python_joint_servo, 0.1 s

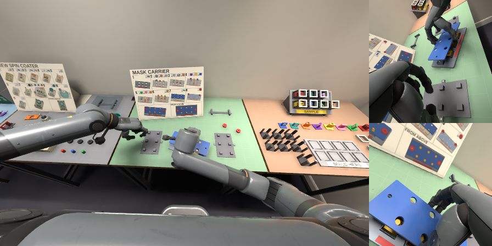R joints 22 23 -62 116 -7 -102 86, 449 -17 52, -1 1 -100, 94 -33 -1, 73, tips 17 2 124, 28 91 125, 6 91 125, -14 43 57. L joints 16 94 -35 132 93 -37 -23, 442 239 106, 0 0 -100, -49 87 0, 9, tips 17 -28 108, 26 -64 109, 6 -43 75, -13 -40 66. Torso joints 720. Base. Camera 126 2 618, 62 2 -78, 3 -100 0
right.servo_j([0.383, 0.394, -1.091, 2.018, -0.124, -1.787, 1.502])
right.gripper.move(0.073)
right.move_thumb(0.017, 0.002, 0.124)
right.move_index(0.028, 0.091, 0.125)
right.move_middle(0.006, 0.091, 0.125)
right.move_ring(-0.014, 0.043, 0.057)
left.servo_j([0.272, 1.632, -0.616, 2.306, 1.625, -0.640, -0.399])
left.gripper.move(0.009)
left.move_thumb(0.017, -0.028, 0.108)
left.move_index(0.026, -0.064, 0.109)
left.move_middle(0.006, -0.043, 0.075)
left.move_ring(-0.013, -0.040, 0.066)
torso.move(0.720)
base.move(0.000, 0.000, 0.000)

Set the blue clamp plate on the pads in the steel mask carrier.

right.servo_j([0.384, 0.393, -1.093, 2.016, -0.130, -1.791, 1.506])
right.gripper.move(0.058)
right.move_thumb(0.018, 0.020, 0.124)
right.move_index(0.027, 0.082, 0.125)
right.move_middle(0.006, 0.083, 0.124)
right.move_ring(-0.013, 0.042, 0.057)
left.move_thumb(0.017, -0.029, 0.107)
left.move_index(0.025, -0.064, 0.109)
left.move_middle(0.006, -0.043, 0.074)
